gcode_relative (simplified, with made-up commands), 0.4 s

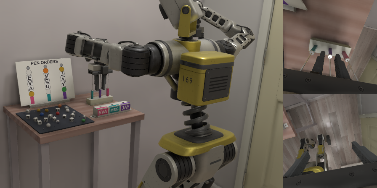R 278 -276 271, 0 0 -100, 0 -100 0, 110. L 528 65 73, 0 -1 -100, 4 -100 1, 26. Base. Camera -796 860 501, 75 -60 -28, -61 -79 6

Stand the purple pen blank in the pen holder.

T2 G91 G1 X0.5 Y-0.1 Z-0.1 A0.3 B-0.3 C0.0 S0.0
